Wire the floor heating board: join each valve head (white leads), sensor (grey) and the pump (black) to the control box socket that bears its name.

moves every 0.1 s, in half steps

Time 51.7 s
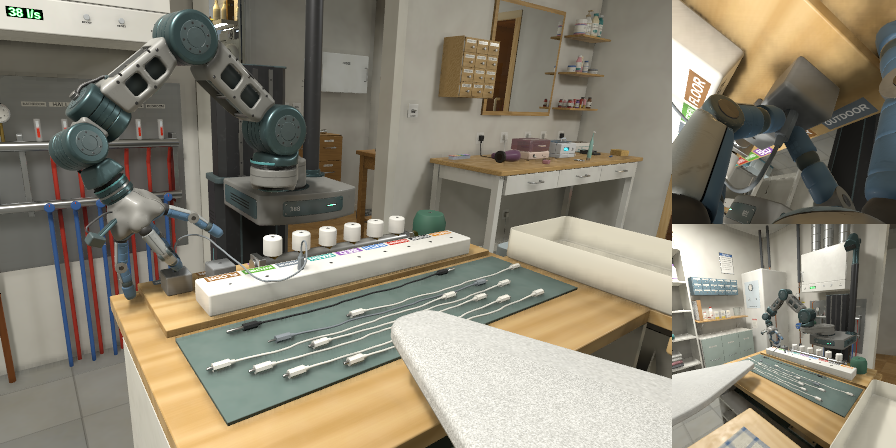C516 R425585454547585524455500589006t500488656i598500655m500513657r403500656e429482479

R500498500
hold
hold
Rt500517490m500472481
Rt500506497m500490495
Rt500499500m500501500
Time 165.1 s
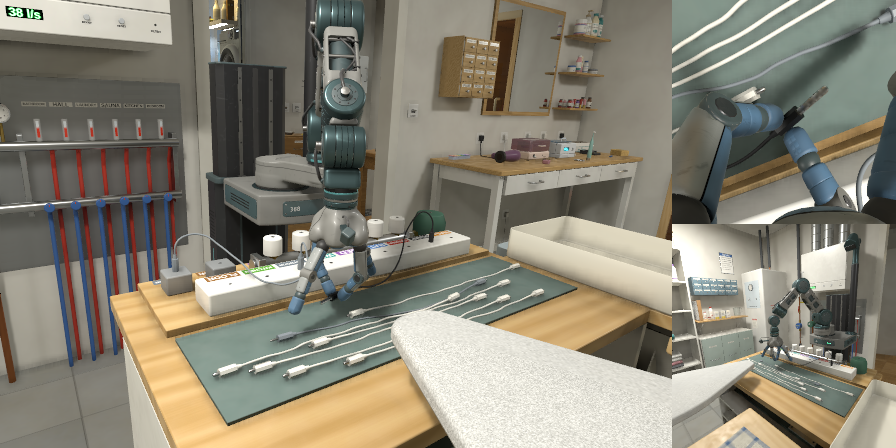C516 R504588439500600500422500562009t500486656i611500648m500514656r388500648e501472488

R499412510506510501500
R499410520511520502500
R495424537516534506500
R495444551522546507500
R495464558525552512500
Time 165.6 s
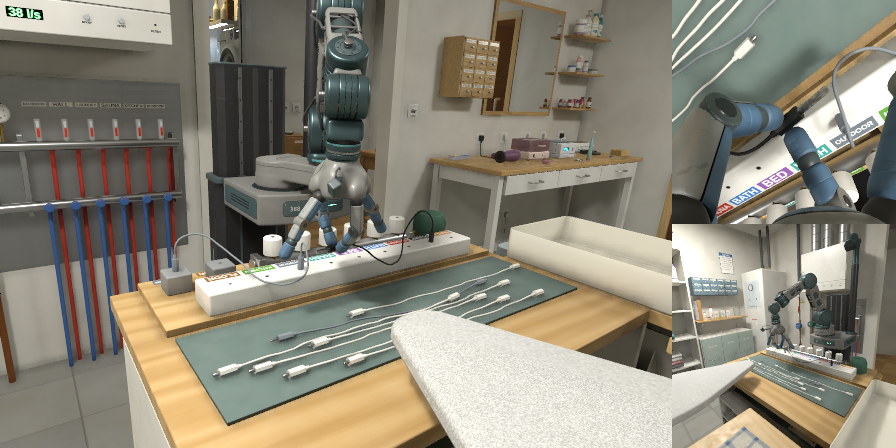C516 R503569448498599513442488581009t500486656i611500648m500514656r388500648e501465500

R494482559526554514500
R495504561525554517500
R494524559524552518500
R495546539517536515500
R497562521510518508500
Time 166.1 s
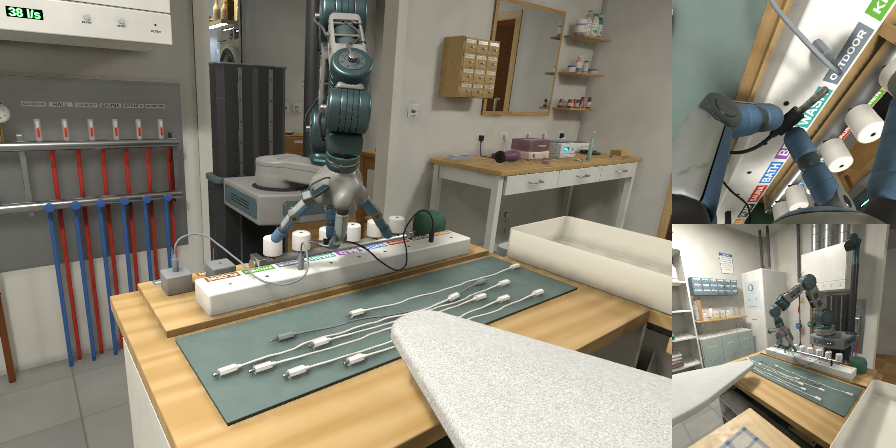C516 R502574462494594533482467593009t500486656i611500648m500514656r388500648e503467498

R498560508
R499546503
R499532503500500500500
R499526503
R499518503
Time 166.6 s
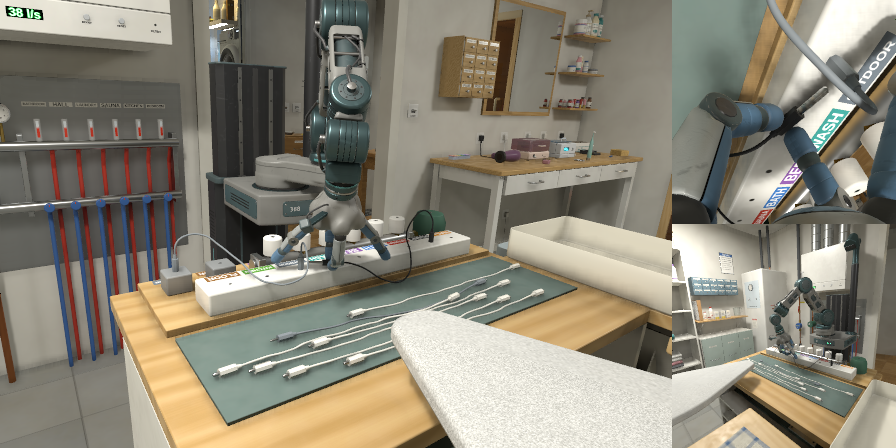C516 R502585463494594534484465592009t500486656i611500648m500514656r388500648e503472491

R499512503498500501500
R501508502498496508500
R502510503498492518500t500501500
R505510504494490528500m500497499
R506508506493486536500
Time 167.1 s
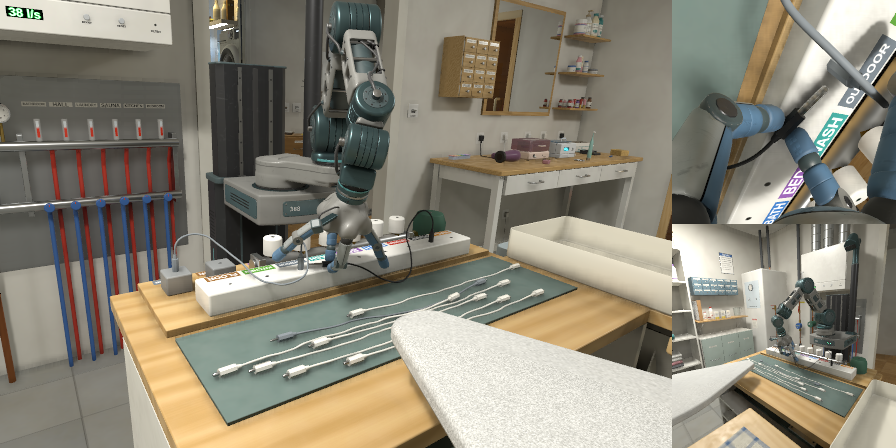C516 R502586463478593530484466593009t500487656i611500648m500515657r388500648e509473491

R506508506493484543500
R506510506492482549500
R506508506492484546500
R503508505492486539500
R501506504496490522500
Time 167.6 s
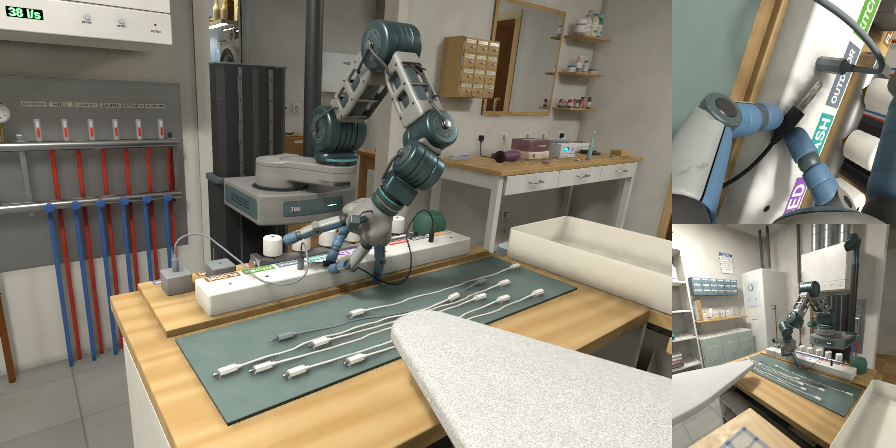C516 R503587464443580519484466592010t500486657i611500648m500514657r388500648e528480492

R499504503498496508500
R497494499
R501484497
R501484497
hold
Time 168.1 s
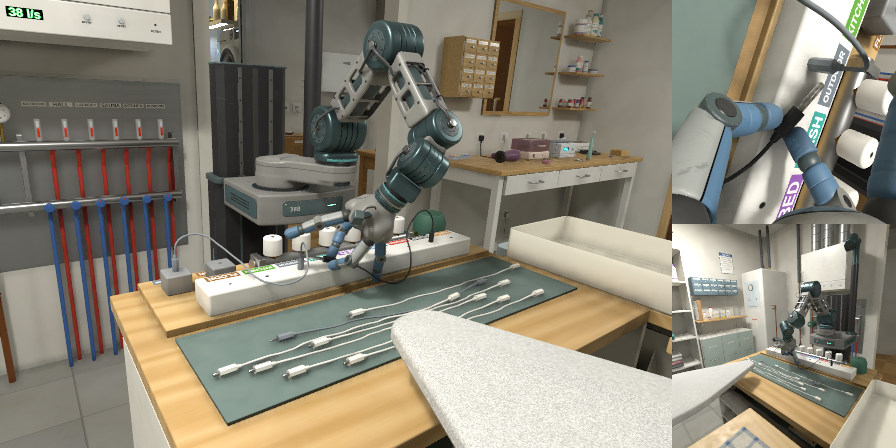C516 R503584463442579519484466593010t500485657i611500648m500514657r388500648e529480493

hold
hold
hold
R500460500t500505498i498500501m500493497r503500502
R503420501502496499500i494500503m500492496r506500504
R506398508505490497500t500505497i493500504r507500505
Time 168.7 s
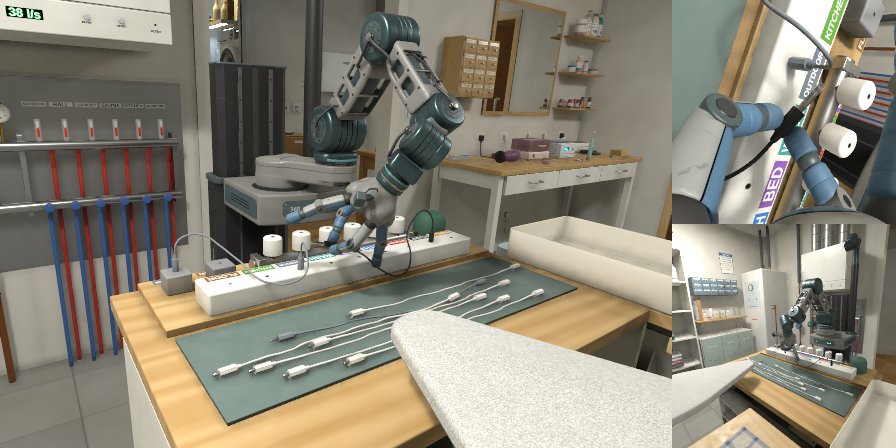C516 R503574463442579518481465592009t500486657i607500650m500513657r392500650e527476497

R511396517510480493500t500505497i493500504r507500504
R522408529518464488500i494500503
R529426541525448483500t500505498i494500503
R535448546527438482500i495500503r504500502
R536466548527434482500r505500502
